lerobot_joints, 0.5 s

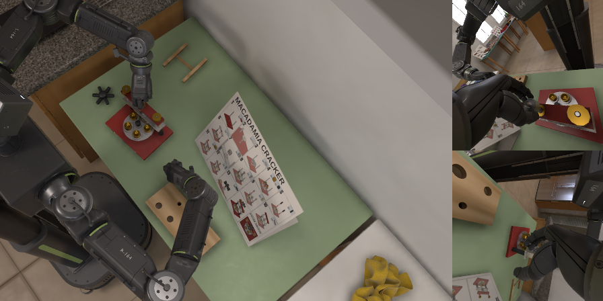R joints 82 89 -101 123 131 -49 -142, 380 -247 155, 58 41 -71, -66 74 -11, 44, tips 13 11 104, 20 67 106, 5 68 106, -8 34 55, -18 32 50. L joints 96 26 -103 93 132 -69 -79, 425 7 194, 0 0 -100, 71 70 1, 24, tips 13 -20 105, 20 -57 105, 5 -57 106, -8 -36 47, -19 -35 42. Torso joints 738. Base. Camera 155 -612 1550, 25 21 -94, 74 -67 4
{"right_j1.pos": 82.1, "right_j2.pos": 89.4, "right_j3.pos": -101.5, "right_j4.pos": 122.5, "right_j5.pos": 131.0, "right_j6.pos": -49.5, "right_j7.pos": -141.6, "right_grip.pos": 55, "right_thumb_x.pos": 12.8, "right_thumb_y.pos": 10.7, "right_thumb_z.pos": 104.4, "right_index_x.pos": 20.0, "right_index_y.pos": 67.3, "right_index_z.pos": 105.7, "right_middle_x.pos": 4.9, "right_middle_y.pos": 68.1, "right_middle_z.pos": 105.7, "right_ring_x.pos": -8.5, "right_ring_y.pos": 33.8, "right_ring_z.pos": 55.2, "right_little_x.pos": -18.1, "right_little_y.pos": 32.5, "right_little_z.pos": 50.0, "left_j1.pos": 96.2, "left_j2.pos": 25.9, "left_j3.pos": -102.9, "left_j4.pos": 93.4, "left_j5.pos": 131.7, "left_j6.pos": -68.9, "left_j7.pos": -79.1, "left_grip.pos": 30, "left_thumb_x.pos": 12.8, "left_thumb_y.pos": -20.4, "left_thumb_z.pos": 104.8, "left_index_x.pos": 19.9, "left_index_y.pos": -56.9, "left_index_z.pos": 105.5, "left_middle_x.pos": 4.7, "left_middle_y.pos": -57.0, "left_middle_z.pos": 105.7, "left_ring_x.pos": -8.3, "left_ring_y.pos": -35.6, "left_ring_z.pos": 47.2, "left_little_x.pos": -18.5, "left_little_y.pos": -35.3, "left_little_z.pos": 42.5, "t1.pos": 737.7, "forward.pos": 0.0, "left.pos": 0.0, "turn_left.pos": 0.0}

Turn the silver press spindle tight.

{"right_j1.pos": 82.1, "right_j2.pos": 89.4, "right_j3.pos": -101.5, "right_j4.pos": 122.3, "right_j5.pos": 131.1, "right_j6.pos": -49.5, "right_j7.pos": -141.8, "right_grip.pos": 55, "right_thumb_x.pos": 12.4, "right_thumb_y.pos": 11.3, "right_thumb_z.pos": 104.4, "right_index_x.pos": 20.0, "right_index_y.pos": 67.3, "right_index_z.pos": 105.7, "right_middle_x.pos": 4.9, "right_middle_y.pos": 68.2, "right_middle_z.pos": 105.6, "right_ring_x.pos": -8.5, "right_ring_y.pos": 33.8, "right_ring_z.pos": 54.5, "right_little_x.pos": -17.9, "right_little_y.pos": 32.4, "right_little_z.pos": 50.1, "left_j1.pos": 116.7, "left_j2.pos": 30.8, "left_j3.pos": -126.5, "left_j4.pos": 116.8, "left_j5.pos": 108.6, "left_j6.pos": -24.3, "left_j7.pos": -9.3, "left_grip.pos": 40, "left_thumb_x.pos": 13.6, "left_thumb_y.pos": -16.0, "left_thumb_z.pos": 104.8, "left_index_x.pos": 19.8, "left_index_y.pos": -61.6, "left_index_z.pos": 105.5, "left_middle_x.pos": 4.7, "left_middle_y.pos": -61.3, "left_middle_z.pos": 105.7, "left_ring_x.pos": -8.2, "left_ring_y.pos": -35.5, "left_ring_z.pos": 47.1, "left_little_x.pos": -18.3, "left_little_y.pos": -35.3, "left_little_z.pos": 42.4, "t1.pos": 738.0, "forward.pos": 0.1, "left.pos": -0.2, "turn_left.pos": 0.0}
